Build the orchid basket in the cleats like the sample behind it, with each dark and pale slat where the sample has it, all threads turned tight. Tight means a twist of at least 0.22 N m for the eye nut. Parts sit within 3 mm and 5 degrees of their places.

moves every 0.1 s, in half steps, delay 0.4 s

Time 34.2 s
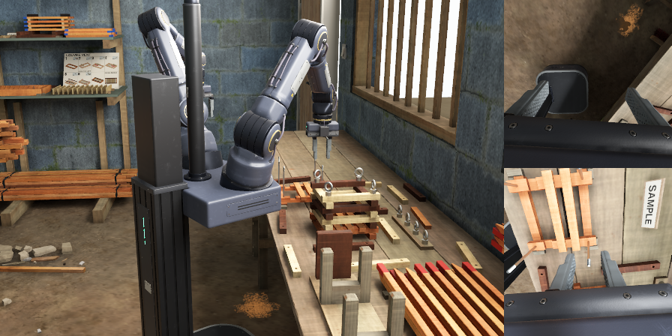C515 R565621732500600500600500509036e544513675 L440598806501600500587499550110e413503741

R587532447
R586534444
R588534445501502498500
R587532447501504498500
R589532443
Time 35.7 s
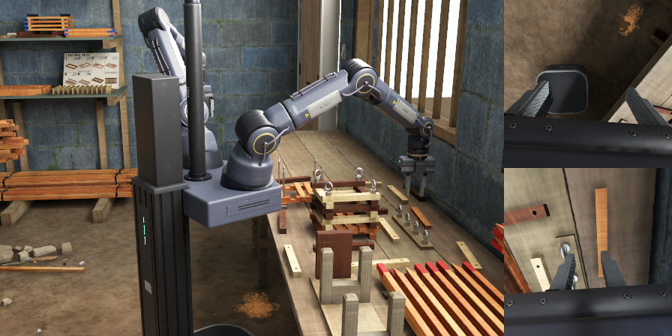C515 R637646689500600501600500502036e579546658 L441598806501600500587499550110e413503741

R500498500501500498500
hold
R498500499
R497514498
R498530496
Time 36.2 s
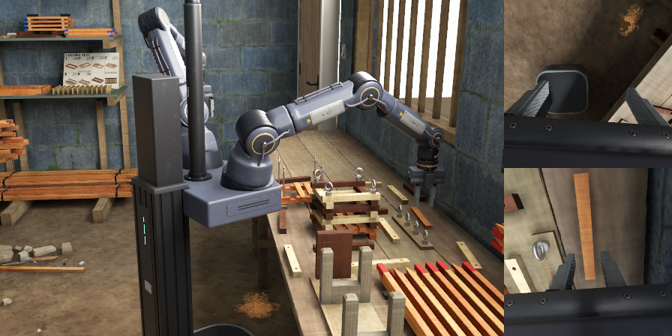C515 R641652687500600500600500502036e581551658 L440598806501600500587499550110e413503741

R498542496
R499546497
R498542499
R497532498
R498514499
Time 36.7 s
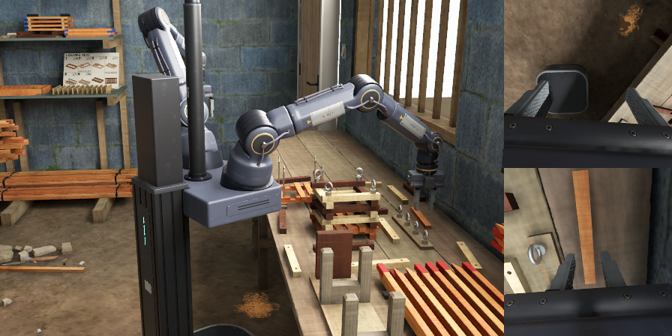C515 R641658687500600500600500501036e582555659 L441598806501600500587499550110e413503741

R498502499
hold
R498498499500502500500
hold
hold
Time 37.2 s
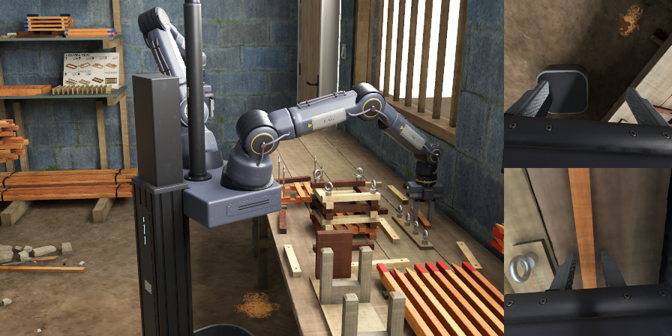C515 R641665687500600500600500501036e584560660 L441598806501600500587499550110e413503741

hold
hold
hold
R497498501
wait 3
R498498499500500500464
hold
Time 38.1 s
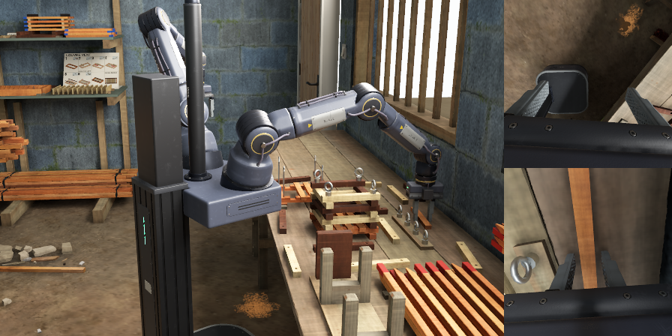C515 R641665687500600500600500501036e583560660 L441598806501600500587499550110e413503741

hold
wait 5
R497474501
R494446501
R481422507
R467410514500498500500
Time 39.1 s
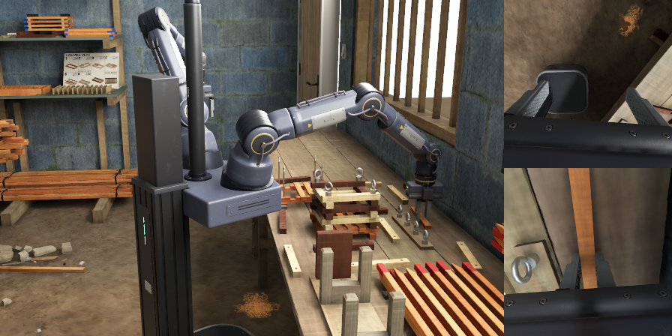C515 R641665687500600500600500501019e583560660 L441598806501600500587499550110e413503741

R451408521
R438416526
R429424533500498500500
R422426535
R422428535499498502500
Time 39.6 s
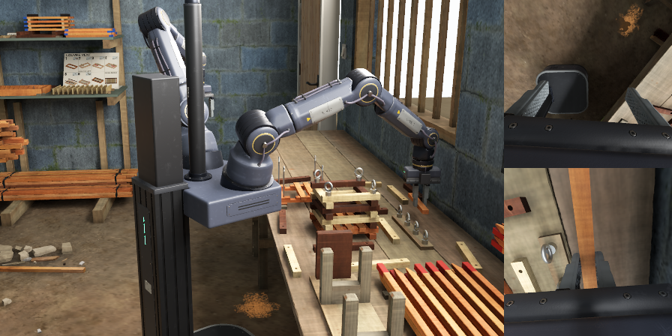C515 R636647689501600500600499501019e577542658 L441598806501600500587499550110e413503741

R422430535501498503500
R422430535
R421430534500498500500
R416442538
R409458541499498502500
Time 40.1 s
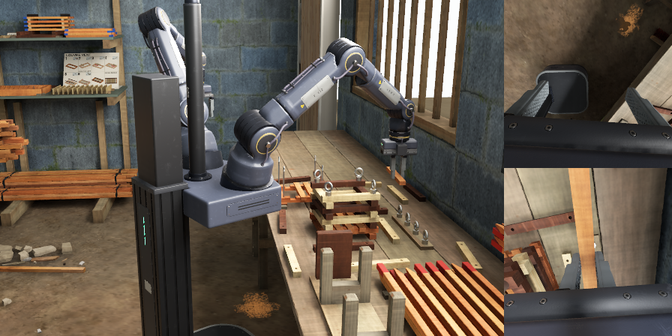C515 R616626698501600500600499503019e563523658 L440598806501600500587499550110e413503741

R404476545501496503500
R402492544
R402504544500498500500
R400512545500498500500
R402516544500496500500
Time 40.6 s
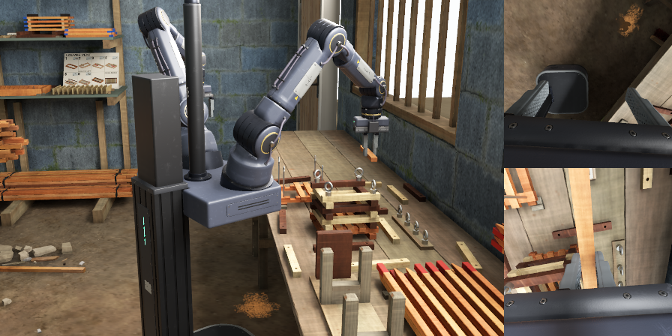C515 R593612709500600500600500505019e550511657 L440598806501600500587499550110e413503741

R402518544
R400520545502498501500
R405518543502498501500e467498543
R410518540
R417516537500498500500
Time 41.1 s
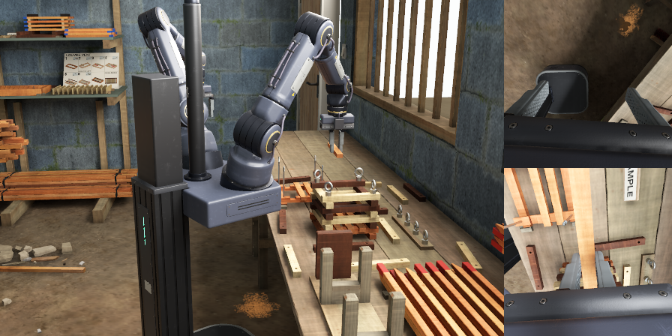C515 R566614722500600500600500508019e542508665 L440598806501600500587499550110e413503741

R435512527
R455508518502498501500
R476504508
R492500502
hold
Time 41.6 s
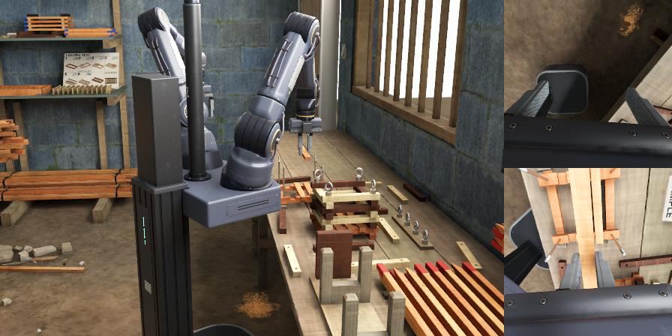C515 R541620733501600500600500509019e534509676 L440598806501600500587499550110e413503741

hold
hold
hold
R500498496
hold
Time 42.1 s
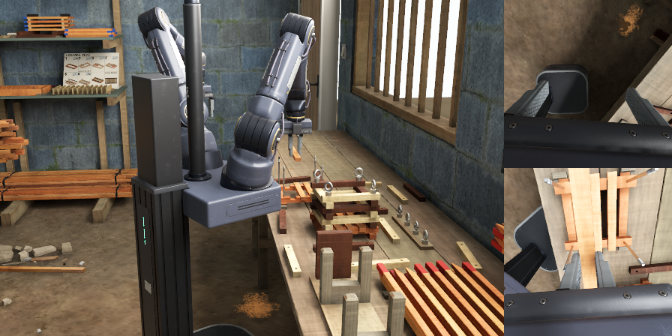C515 R536620735500600500600500510019e533509677 L440598806501600500587499550110e413503741

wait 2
R495512504501500503500
R488530511498500506500
R485548512499500509500
R486560510500500507500
R491576506500500507500
R494584501500500507500
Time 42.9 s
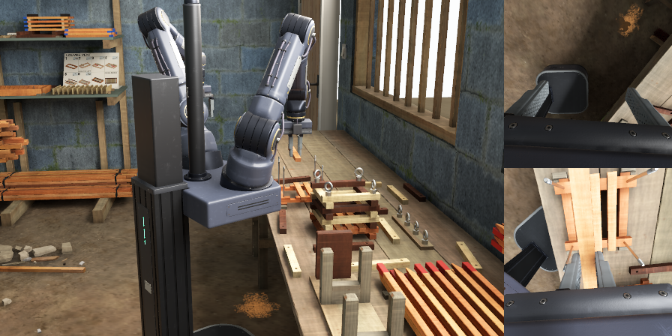C515 R536622736498600500599502510019e534511680 L440598806501600500587499550110e413503741

R497578498502500508500
R498570496502500508500
R498554496
R499540497
R501530498
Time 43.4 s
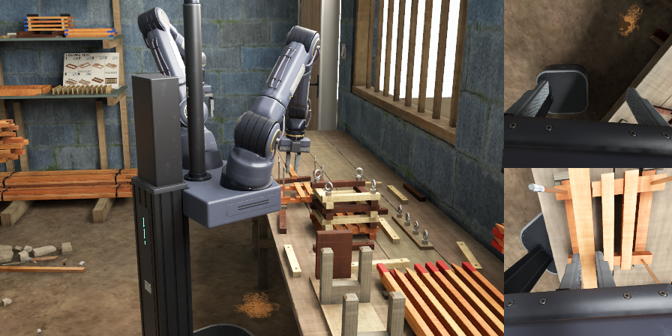C515 R533642739491600499599509510019e541523693 L440598806501600500587499550110e413503741

R501520498
R502510497499500497500
R502504497500500496500
R499502497501500487500
R499504497502500478500
